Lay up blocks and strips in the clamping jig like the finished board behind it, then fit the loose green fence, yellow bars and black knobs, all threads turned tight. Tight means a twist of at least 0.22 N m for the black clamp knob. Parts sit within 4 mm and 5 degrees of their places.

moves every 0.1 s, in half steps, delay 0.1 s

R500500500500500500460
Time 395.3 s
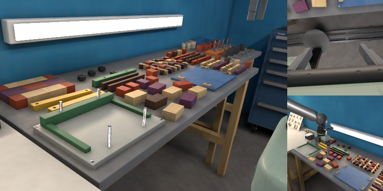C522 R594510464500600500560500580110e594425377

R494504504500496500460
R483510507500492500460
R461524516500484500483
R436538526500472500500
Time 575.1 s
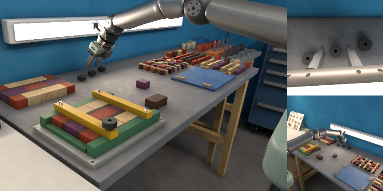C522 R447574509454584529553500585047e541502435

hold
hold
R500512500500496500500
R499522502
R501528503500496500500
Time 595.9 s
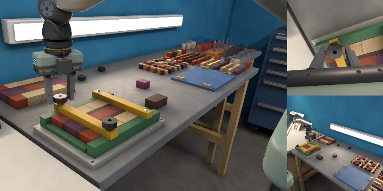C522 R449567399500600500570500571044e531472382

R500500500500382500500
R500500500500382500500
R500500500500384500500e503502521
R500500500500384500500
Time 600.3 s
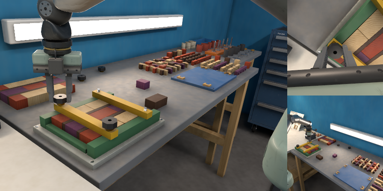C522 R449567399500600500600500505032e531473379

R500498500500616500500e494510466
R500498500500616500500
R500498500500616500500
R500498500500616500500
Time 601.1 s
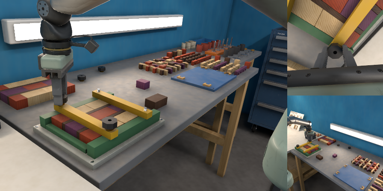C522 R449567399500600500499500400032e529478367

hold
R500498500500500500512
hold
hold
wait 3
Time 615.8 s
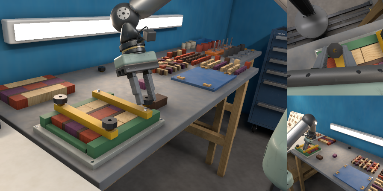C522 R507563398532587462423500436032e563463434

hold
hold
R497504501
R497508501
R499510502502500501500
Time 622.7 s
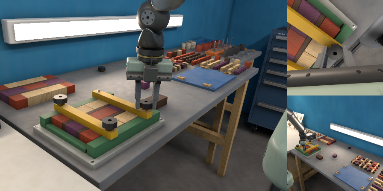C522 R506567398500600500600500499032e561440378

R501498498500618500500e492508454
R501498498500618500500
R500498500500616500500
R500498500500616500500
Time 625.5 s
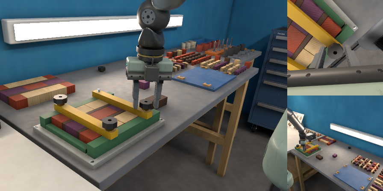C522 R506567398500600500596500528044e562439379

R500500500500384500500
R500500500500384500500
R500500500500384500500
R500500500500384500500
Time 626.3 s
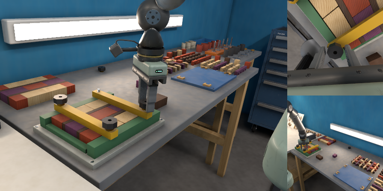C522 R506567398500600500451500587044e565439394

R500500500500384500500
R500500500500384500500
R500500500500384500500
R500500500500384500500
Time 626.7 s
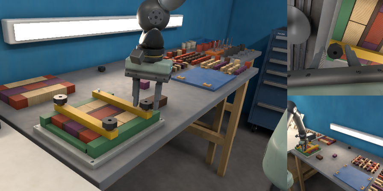C522 R506567398500600500401500516044e566441402

R498500499500384500500
R500500500500384500500
R500500500500384500500
R500502500500384500500
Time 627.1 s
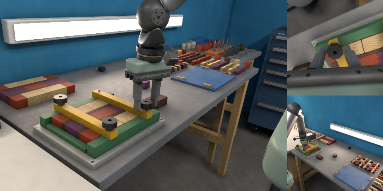C522 R506567398500600500426500433044e568443411

R500500500500384500500
R502500501500410500500
R500500500500458500500
R500500500500490500460
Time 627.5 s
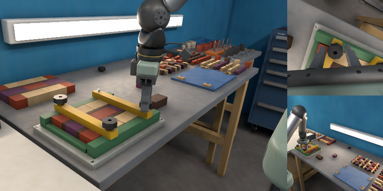C522 R506567398500600500490500401044e569447421

R499500497500500500460
R500500500500502500460
R500500500500502500490
R500500500500528500490
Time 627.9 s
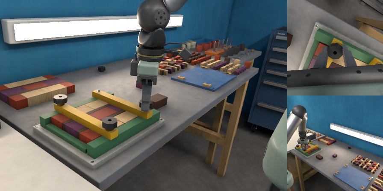C522 R506567398500600500491500400032e569447421

R500500500500574500490
R500500500500606500500
R500500500500616500500
R500500500500616500500
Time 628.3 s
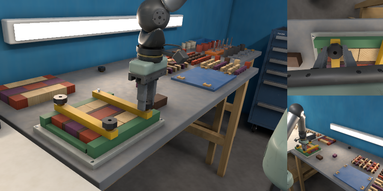C522 R506567398500600500446500416032e568445415

R500500500499616502500
R500500500499616502500
R500500500500618500500
R500500500500618500500
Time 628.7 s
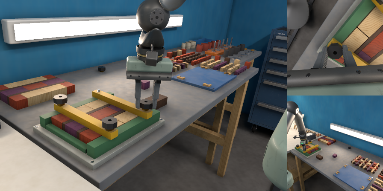C522 R506567398500600500400500501032e567442406

R500500500499616502500
R500500500500616500500
R500500500500616500500
R500500500502616501500
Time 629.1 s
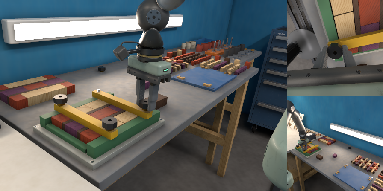C522 R506567398500600500439500579032e565440398

R500500500502616501500
R500500500502616501500
R500500500502616501500
R500500500500616500500
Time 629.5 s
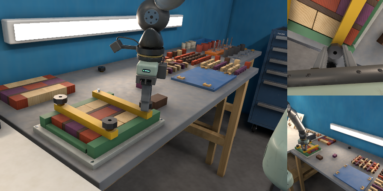C522 R506567398500600500524500597032e564439390

R500500500500616500500
R500500500500616500500
R500500500500616500500
R500500500500616500500e491504455
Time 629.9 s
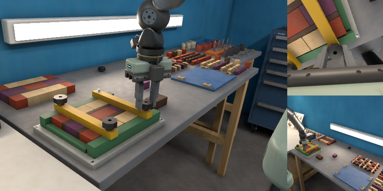C522 R506567398500600500591500542032e562439383

R500498500500616500500
R500498500500616500500
R500498500500616500500
R500498500500618500500
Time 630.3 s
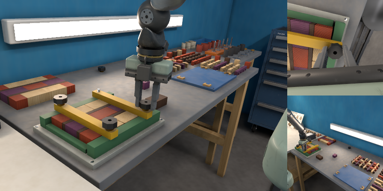C522 R506567398500600500590500456032e560440374

R500498500500618500500
R500498500500616500500
R500498500500616500500
R500498500500590500500
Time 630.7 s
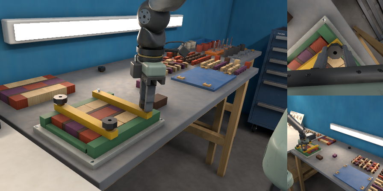C522 R506567398500600500521500402032e558442365

R500498500500542500500
hold
hold
R500498500500500500512
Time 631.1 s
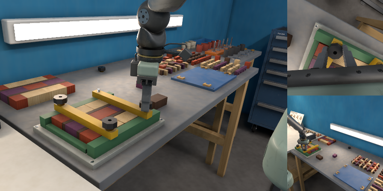C522 R506567398500600500491500400032e557444360

hold
hold
hold
R500500500500490500500
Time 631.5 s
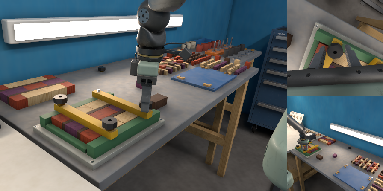C522 R506567398500600500491500400044e558444360

R500500500500450500500
R500500500500406500500
R500500500500386500500
R500500500500384500500
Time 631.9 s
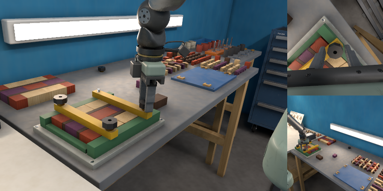C522 R506567398500600500539500408044e559442364

R500500500500384500500
R500500500500384500500
R500500500500384500500
R500500500501384498500
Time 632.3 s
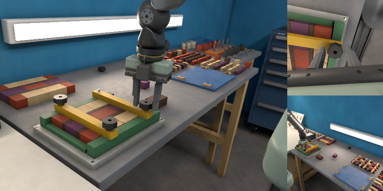C522 R506567398499600500596501473044e561440373

R500500500501384498500
R500500500500384500500
R500500500500384500500
R500500500500384500500
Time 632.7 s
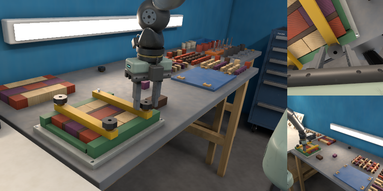C522 R506567398500600501581500558044e562439381

R500500500498384499500
R502500501501384498500
R500500500500384500500
R501500498500384500500
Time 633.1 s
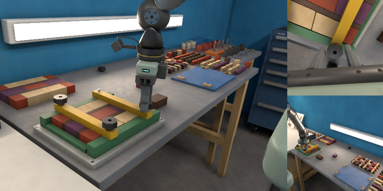C522 R506567398500600500505500600044e564439389

R502500501500384500500
R500500500500382500500
R500500500500384500500
R500500500500384500500
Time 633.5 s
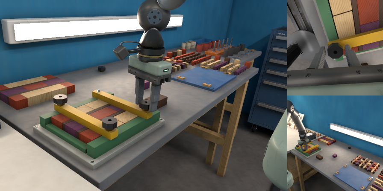C522 R506567398500600500425500566044e565439397

R500500500500384500500
R500502500500384500500
R500500500500384500500
R500500500500384500500
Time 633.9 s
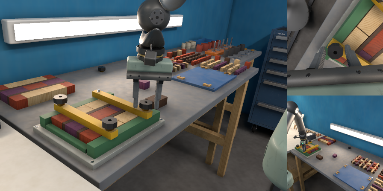C522 R506567398500600500401500483044e567441406

R500500500500384500500
R500500500500384500500
R500500500500384500500
R500500500500392500500
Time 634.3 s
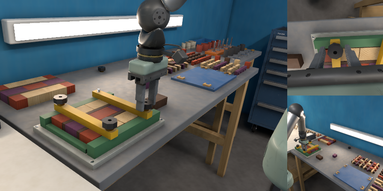C522 R506567398500600500452500412044e568445415

R500500500500434500500
R500502500500478500460
R498500499500496500460
R500500500500500500467
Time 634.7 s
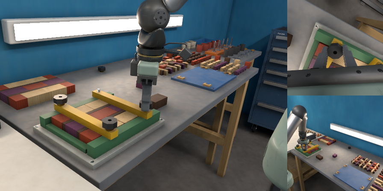C522 R506567398500600500491500400033e569447421

hold
R500500500500510500500
R500500500500550500500
R500500500500594500500
R500500500499614502500
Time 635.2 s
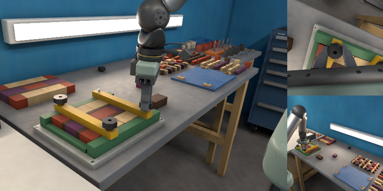C522 R506567398500600500475500403032e569446419

R500500500499616502500
R500500500500616500500
R500500500500616500500
R500500500500616500500
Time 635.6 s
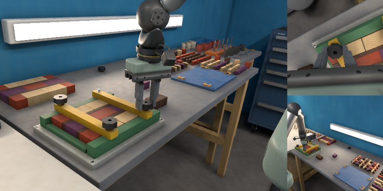C522 R506567398500600500409500458032e567443410

R500500500500618500500
R500500500500618500500
R500500500502616501500
R500500500502616501500
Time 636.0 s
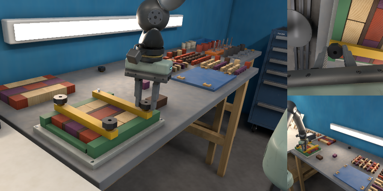C522 R506567398500600500411500545032e566440401

R500500500500616500500
R500500500500616500500
R500500500502616501500
R500500500500616500500
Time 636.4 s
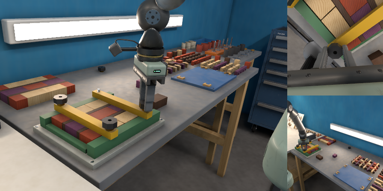C522 R506567398500600500479500598032e564439393

R500500500500616500500
R500500500500616500500
R501500498500616500500
R501498498500618500500
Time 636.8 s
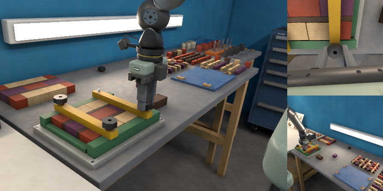C522 R506567398500600500563500577032e563439385

R501498498500616500500
R501498498500616500500
R501498498500616500500e491506455
R501498498500616500500
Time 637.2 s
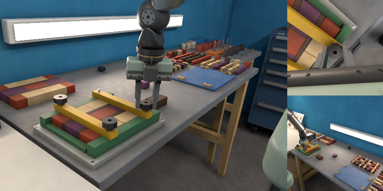C522 R506567398500600500600500499032e561439378

R501498498500618500500
R500498500500618500500
R500498500500616500500
R500498500500616500500
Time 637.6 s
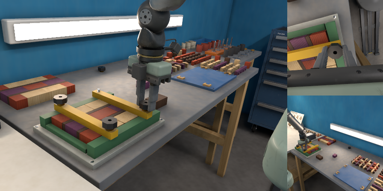C522 R506567398500600500561500421032e559441368

R500498500500608500500
R500498500500566500500
R500498500500522500500
hold
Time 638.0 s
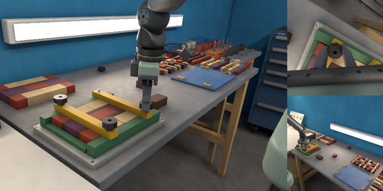C522 R506567398500600500495500400032e557444361

hold
R500498500500500500512
hold
hold
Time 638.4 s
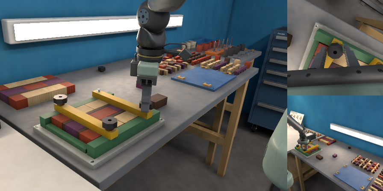C522 R506567398500600500491500400044e557444361

hold
R500500500500492500500
R500500500500450500500
R500500500500406500500
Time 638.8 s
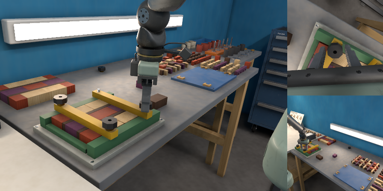C522 R506567398500600500499500400044e558444361

R500500500500388500500
R500500500500384500500
R500500500500382500500
R500500500500382500500
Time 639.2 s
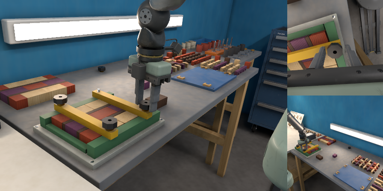C522 R506567398500600500575500434044e559441369

R500500500500384500500
R500500500500384500500
R500500500500384500500
R500500500500384500500
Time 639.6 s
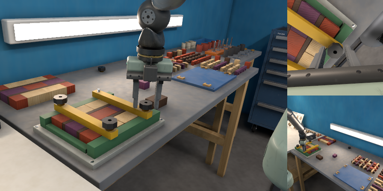C522 R506567398499600500598501517044e561439378

R500500500501384498500
R500500500501384498500
R500500500500384500500
R502500501500384500500
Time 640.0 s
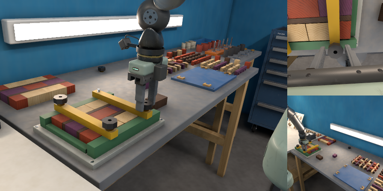C522 R506567398500600500548500588044e563439385

R500500500500384500500
R500500500501384498500
R500500500501384498500
R501500498500384500500
